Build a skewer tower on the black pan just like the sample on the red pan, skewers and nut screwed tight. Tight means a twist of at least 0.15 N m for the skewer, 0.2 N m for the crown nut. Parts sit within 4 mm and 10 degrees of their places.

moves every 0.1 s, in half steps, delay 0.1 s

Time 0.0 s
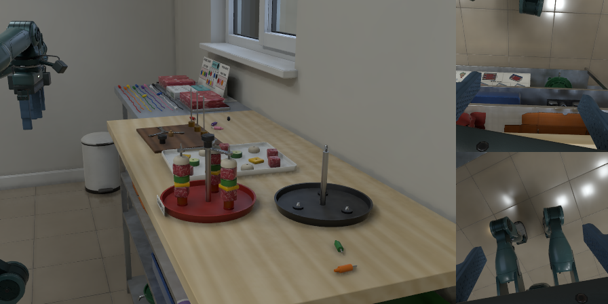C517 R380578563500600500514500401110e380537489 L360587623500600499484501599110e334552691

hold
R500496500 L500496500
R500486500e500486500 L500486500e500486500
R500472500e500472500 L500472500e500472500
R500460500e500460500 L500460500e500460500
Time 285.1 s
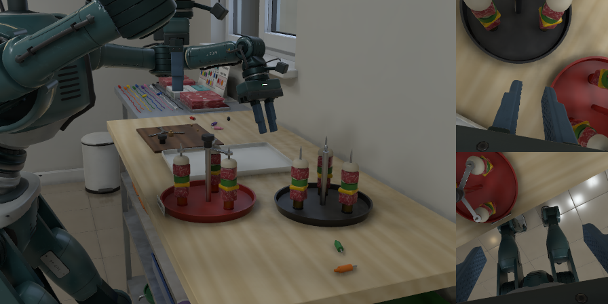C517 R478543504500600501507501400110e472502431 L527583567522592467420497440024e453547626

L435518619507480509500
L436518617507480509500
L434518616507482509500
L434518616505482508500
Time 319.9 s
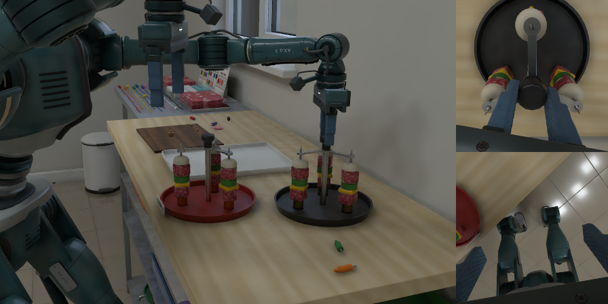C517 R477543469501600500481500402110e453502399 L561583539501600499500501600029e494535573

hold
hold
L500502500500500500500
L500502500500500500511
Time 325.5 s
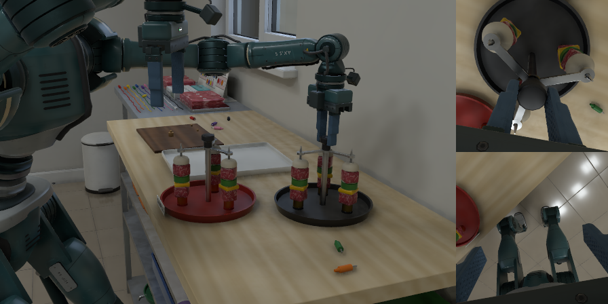C517 R477543469501600500481500402110e452502400 L560583539500600499535499406030e494538572

L503500499500612500500
L503500499500610500500
L503500499500610500500
L503500499501612498500
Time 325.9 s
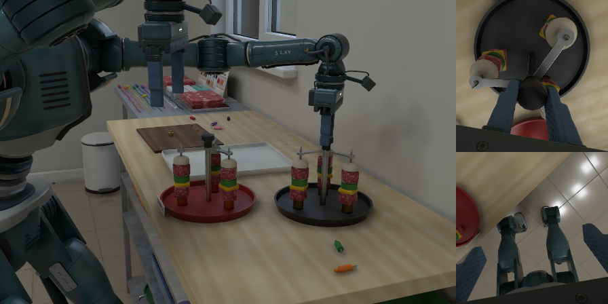C517 R477543469501600500481500402110e452502400 L561583539500600499455499411030e494537572

L501500498498612499500
L501500498498612499500
L501500498498612499500
L501500498500612500500
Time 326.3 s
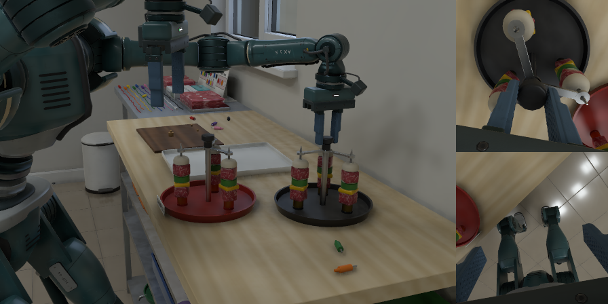C517 R477543469501600500481500402110e452502399 L561583539500600499404500472030e494536573

L501500498500612500500
L501500498500610500500
L501500498500610500500
L501500498500612500500
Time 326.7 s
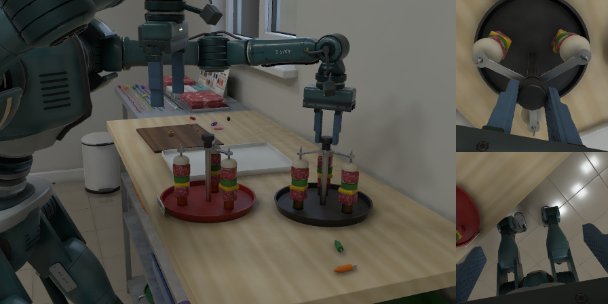C517 R477543469500600500481500402110e452502400 L561583539500600499420501560030e494536573

L501500498500612500500
L500500500500612500500
L500502500500612500500
L500502500500604500500
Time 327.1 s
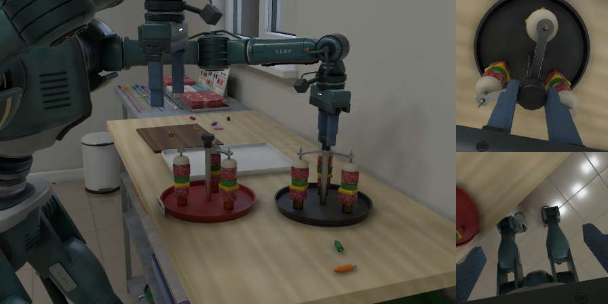C517 R477543469501600500481500402110e452502399 L561583539501600499480501598030e494535573

L500500500500564500500
L500500500500524500500
hold
hold
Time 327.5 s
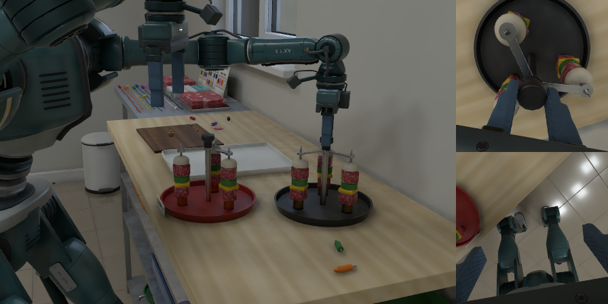C517 R477543469500600500481500402110e452502399 L561583539501600499529501596030e494535573

L500500500500500500510
hold
hold
hold
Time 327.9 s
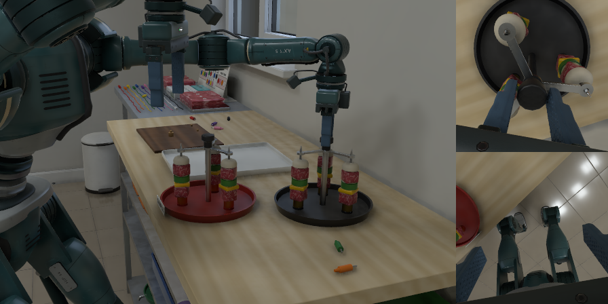C517 R477543469500600500481500402110e452502399 L561583539501600499529501596039e494535573

L500502500500492500500
L500502500500458500500
L500500500500422500500
L500500500500402500500e498510499
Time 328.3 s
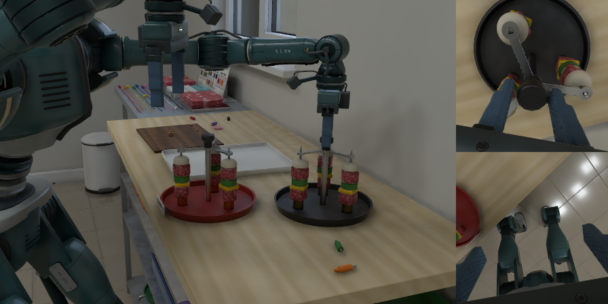C517 R477543469500600500481500402110e452502399 L561583539501600499517501599040e494535573

L500500500498398499500
L500500500498400499500
L500498500500400500500
L500500500500400500500
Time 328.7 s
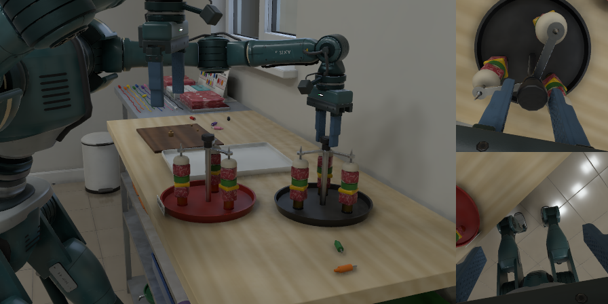C517 R477543469500600500481500402110e452502400 L561583539501600499447502585040e493537573

L501500498500398500500
L500500500500398500500
L500500500500400500500
L500500500500400500500
